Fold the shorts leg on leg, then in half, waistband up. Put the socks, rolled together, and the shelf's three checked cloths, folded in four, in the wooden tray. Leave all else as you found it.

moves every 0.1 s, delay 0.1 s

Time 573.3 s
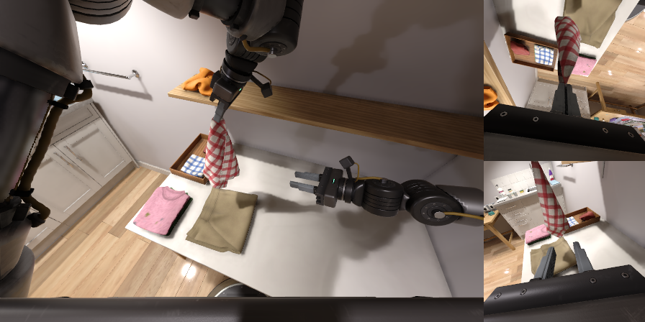C548 R545608329422538550554500584035e655562272 L484568354460591510468497405002e470492302 E500548

hold
hold
hold
hold
hold
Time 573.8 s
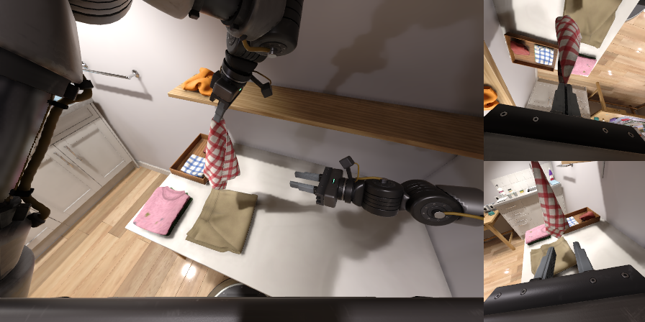C548 R545608329422538550554500584035e655562272 L484568354460591510468497405002e470492302 E500548

hold
hold
hold
hold
hold
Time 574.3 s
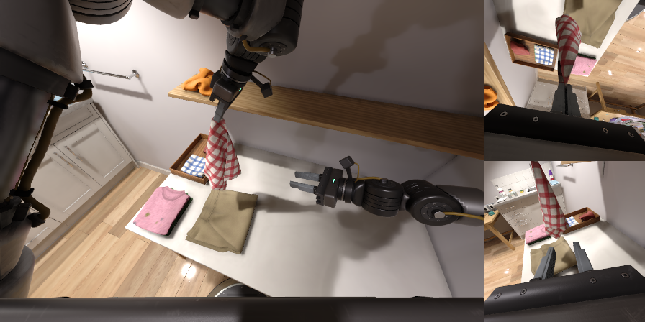C548 R545608329422538550554500584035e655562272 L484568354460591510468497405002e470492302 E500548

hold
hold
hold
hold
hold
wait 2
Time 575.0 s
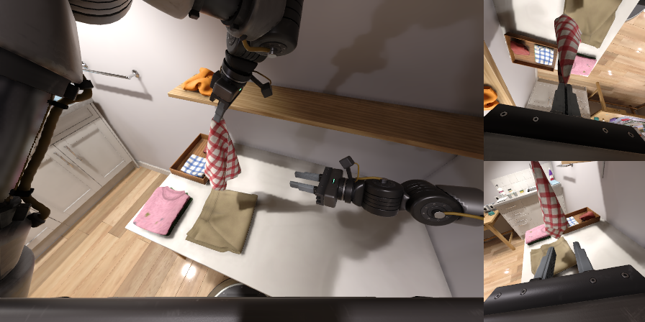C548 R545608329422538550554500584035e655562272 L484568354460591510468497405002e470492302 E500548

hold
hold
hold
hold
hold
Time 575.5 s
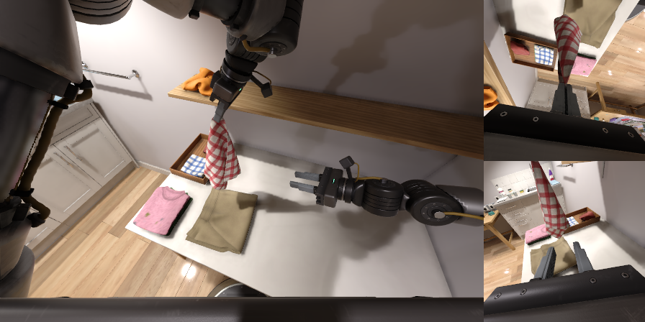C548 R545608329422538550554500584035e655562272 L484568354460591510468497405002e470492302 E500548

hold
hold
hold
R497501500 L496501497500499500500
R495502500 L491503493500498500500e489494499
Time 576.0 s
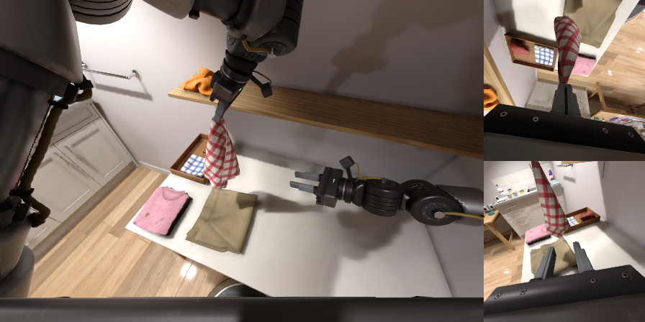C548 R544609329422538550554500584035e654562273 L484568354460591510468497405002e469492302 E500548

R492503500500501500500 L485504490500497500500e485490497
R489503499 L481505488500496500500e483488496
R489503499500501500500 L482505488500495500500e484489495
R490503500 L483505488500495500500e486490495
R490504500500501500500 L486505489499496500500e486493498
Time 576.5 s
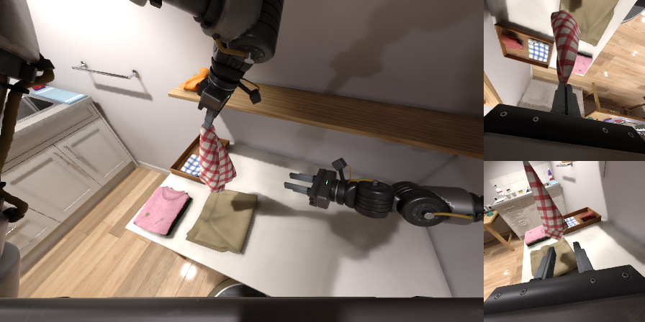C548 R539610329423538551555500583035e652565278 L475571348459591508475497403002e461486300 E500548

R490504500 L487504491499495500500e486496501
R489504500499501500500 L488504493500494500500e488499502
R489504500 L489504493500493500500
R489503500500501500500 L490503494500492500500
R490503500 L491502494500490500500
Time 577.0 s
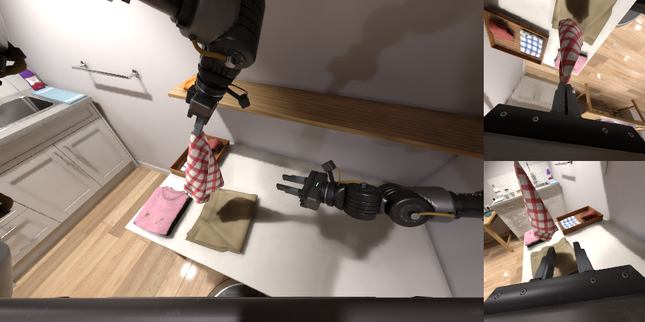C548 R534612329424538552557500582035e649567283 L470573344459591503485497401002e456485301 E500548

R490504500500501500500 L492502494499489500500
R490504500 L493503494499489500500
R490503500500501500500 L493503495500489500500e497499500
R490503500500502499500 L493502495500489500500e499497497
R489504499 L494501496500489500500e498499499
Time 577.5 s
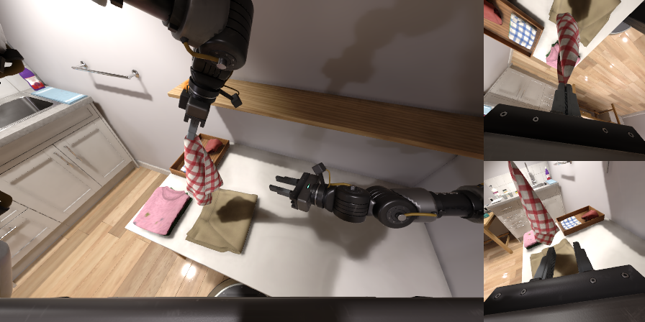C548 R528615329425538554559500581035e643573289 L465575341459591494507496400002e453485302 E500548

R489503499500501500500 L495501496500490500500
R490504500 L495501497500490500500
R490504500500501500500 L496501498500489500500
R490504501 L497501499500489500500
R490504500500501500497 L498500499500489500500
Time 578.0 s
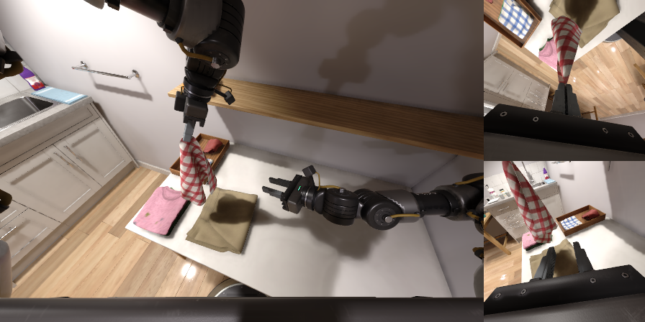C548 R522617329426538555560500580035e638578294 L463575340461591486527496404002e451487304 E500548

R490503500 L499500499500489500500e502501500
R489503500500501500500 L499500499500489500500
R490504500 L499500499500490500500e502500500
R490504499499501500500 L499500499500489500500
R490503500 L499499500500489500500
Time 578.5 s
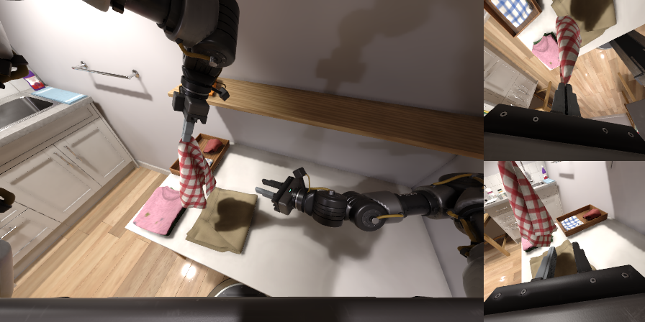C548 R517619329427539556561500579032e633583298 L462575339465591478546497411002e451488305 E500548

R489504500500501500500 L499500500500489500500
R489504500 L499500500500489500500
R489503500500501499500e487508508 L499500499500489500500
R490503500500502499500e488507508 L499500499500490500500e498501501
R490504499 L499500500500490500500
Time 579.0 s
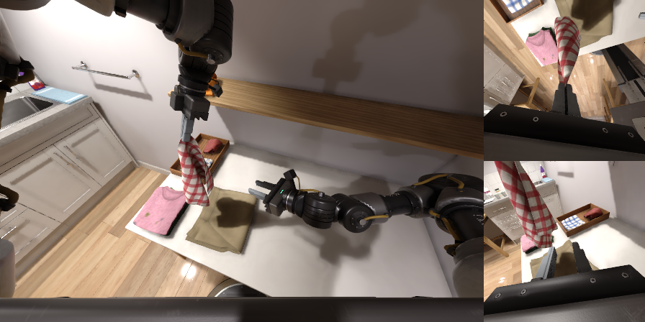C548 R511621329429539558563500578032e627588301 L462575339470591472563497422002e450489306 E500548

R490504499500501500500 L500499500500489500500e499500501
R490503500 L500500500500489500500
R489503500500501500500 L500500500500489500500
R490504500 L500500500500489500500
R490504500500501500500 L500500501500489500500
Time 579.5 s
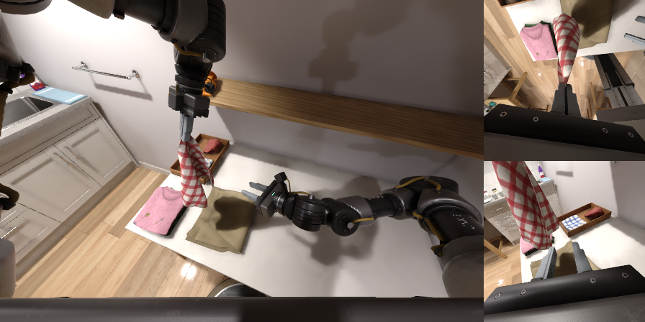C548 R506623329430540559564500577032e621594303 L462575339476591466577497437002e448490308 E500548

R490504500 L501500501500489500500e496502501
R489503500500501500500 L501500500500489500500
R490503500 L501499501500490500500
R490504500499501500500 L500499501500490499500
R490504500 L500500501500490499500
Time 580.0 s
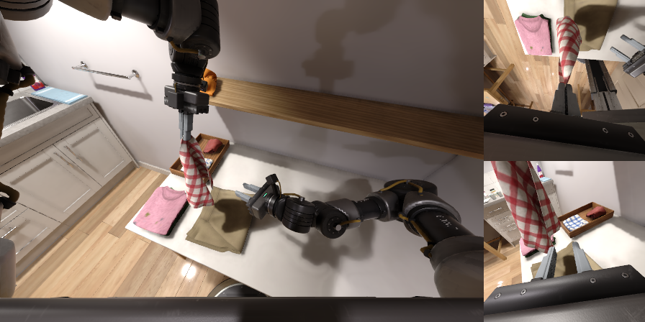C548 R500625329431540560566500576032e614599304 L462575340484591462588496453002e444492309 E500548

R489504500500501500500 L501501501500489500500
R490503500 L501500502500489500500
R490503500500501500500 L502499502500489500500e495500500
R490503500500502499500 L502500502500489500500
R490504499e486510501 L502500501500489500500
